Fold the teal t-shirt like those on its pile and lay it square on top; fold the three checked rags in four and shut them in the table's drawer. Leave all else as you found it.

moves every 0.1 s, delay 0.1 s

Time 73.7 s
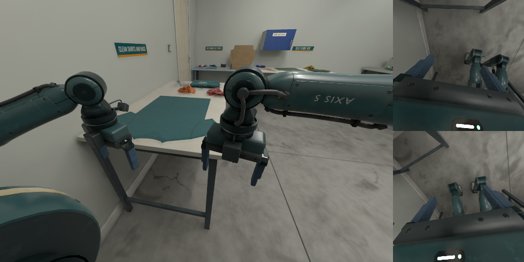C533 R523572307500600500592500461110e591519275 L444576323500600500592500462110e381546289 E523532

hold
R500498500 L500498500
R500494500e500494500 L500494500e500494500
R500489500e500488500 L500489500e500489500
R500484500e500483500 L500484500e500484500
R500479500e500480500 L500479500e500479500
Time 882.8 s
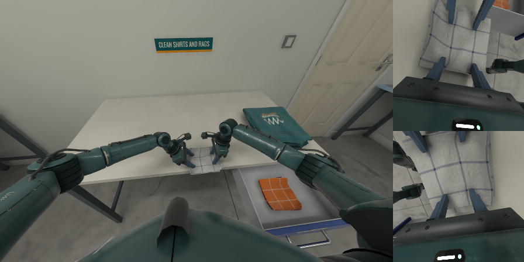C543 R525647350479598498489499599050e587587298 L498646347559581507511501401060e417577292 E493543

R501503494 L500503494
L500503496
hold
hold
hold
R501496498501500500503 L499497498500500502500
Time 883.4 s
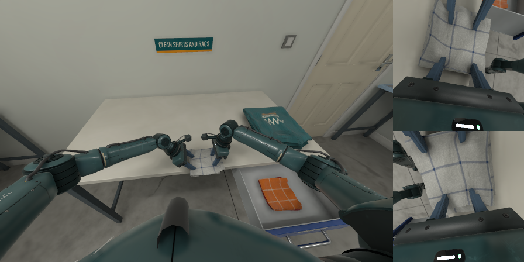C543 R525647348479598498489500599050e589587297 L498646345559581507511501401060e416577291 E493543

R500489498502500500506 L498491498501500504503
R499482498504500500500 L496484499502500506500
R497479498505500501504 L494481499504500508504
R495480498507500501500 L490482498507499509500
R492484497510500501505 L487485497509498510500
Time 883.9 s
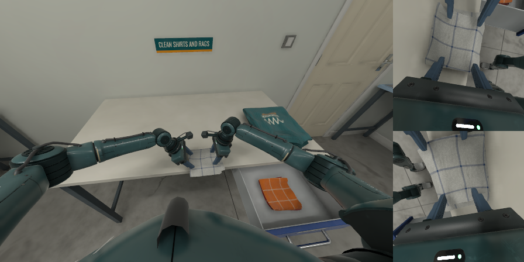C543 R524640347479598503489494599060e592586296 L496640344552585511511505401064e413571292 E493543

R488487496511500501500 L484487496510498510500
R486489494511500502503 L482489495510498511505
R484492494511500502500 L480492494509498510500e488484498
R483494494510500501500 L480494494508498509500
R484496495508500501500 L482497494507499508500
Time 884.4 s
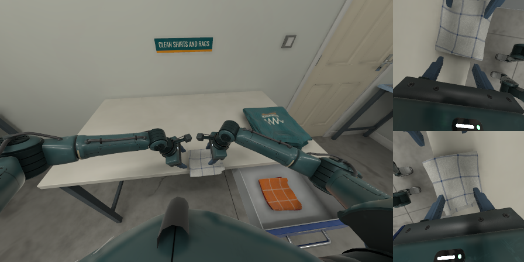C543 R517633345476594524489473596068e594586294 L486633342533590529512527404069e406562292 E493543

R487498496505500501500 L486499495505500506500
R493500498503500501500 L492500497503500503500
R498500500501500500503
hold
hold
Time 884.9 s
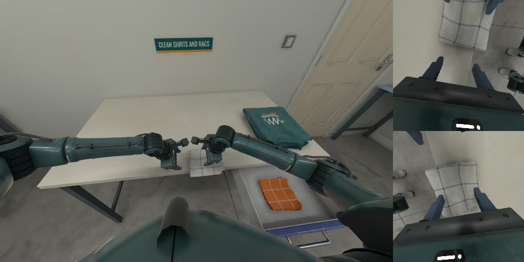C543 R513632344476592530489466594071e593588293 L482632340527590535510534406069e402560290 E493543

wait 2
B499498500
B493493500
B485485500
B477477499
B472471499
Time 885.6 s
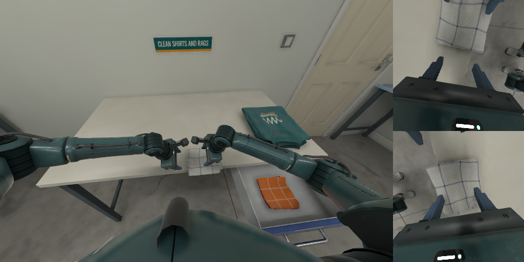C544 R513633343476592530489467594071e593588293 L482633340527590535510533406069e403560290 E493543

B469468499
B469468500
B471471500
B476475500
B482481499
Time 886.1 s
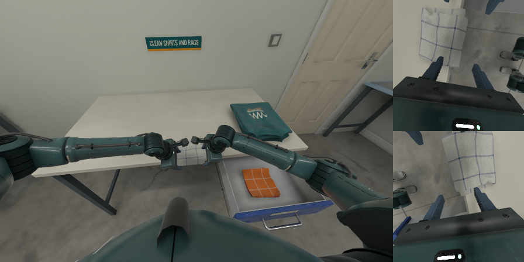C543 R513632344476592530489466594071e594588292 L482632340527590535510534406069e404560289 E493543

B490489499
hold
hold
hold
hold
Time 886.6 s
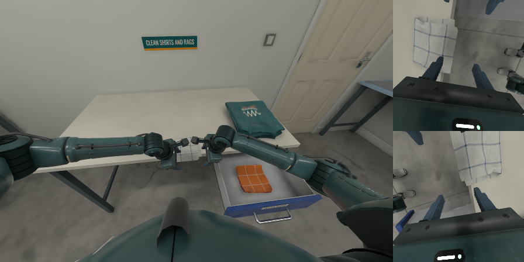C543 R513632344476592530489466594071e593588293 L482633340527590535510534406069e402560290 E493543

hold
hold
hold
R499502500503500500500 L499502500503500501500
R498504500506500501500 L498504500506499501500
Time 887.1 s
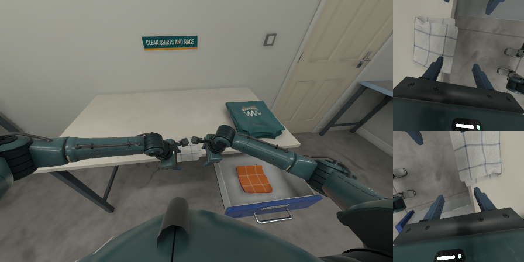C543 R513632344476592530489466594071e593588293 L482633340527590535510534406069e402560290 E493543

R497507500509500501500 L496507500509499502500
R497509500512500501500 L495508500512499502500
R496510500514500502500 L495509500514499502500
R496509500515500502500 L494510499515499503500
R495510500516500502500 L494510499515498503500
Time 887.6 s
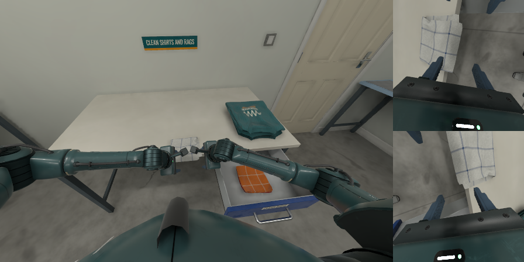C543 R511637344474583549490448585071e594592289 L479637340523581553510553416069e401566287 E493543

R495509500516500502500 L494510500516498503500
R495509499516500502500 L494509500516499503500
R496509500516500502500 L494509500515499503500
R496510500515501502500 L494508500515498503500e502518490
R496509499515501502500 L494508499516498503500e503518490
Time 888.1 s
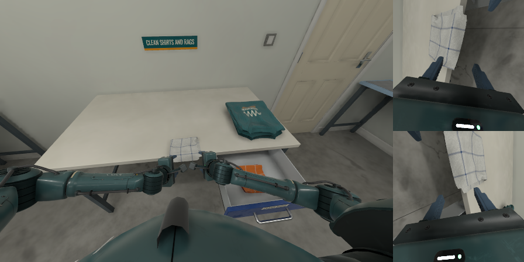C543 R509642344471565570492425566071e595599280 L476642340516565574508574434069e400577281 E493543

R496509499516500502500 L494509499516499503500
R495508499516500502500 L494509499516499503500
R496508499515500502500 L495508499515499503500
R497507499513500502500 L495507498513499502500
R498506499511500501500 L495505499510499502500
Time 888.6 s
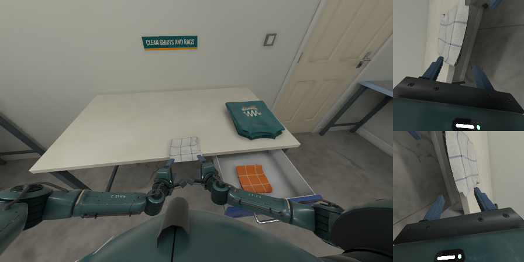C543 R506646343469544584495411545071e591606270 L473646339512544589505589455069e402586275 E493543

R498504499508500501500 L497504499508499501500
R499502500505500500500
hold
R500500500500500500500
hold
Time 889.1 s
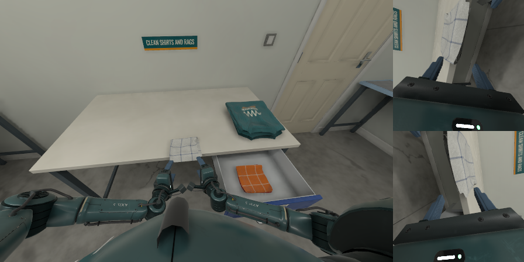C543 R505648343468533589496406534071e589609266 L472648339510534594504594466069e403590273 E493543

R500500500500500500503 L500500501500500501503
R499502504499500500500 L500502503
R498504507498500500504 L499505507499500500505
R496506512497500500500 L499507512497500499500
R494507515497500500500 L500507515496500499500e505496508
R494505518497500499500 L500505518497500500503e506495510
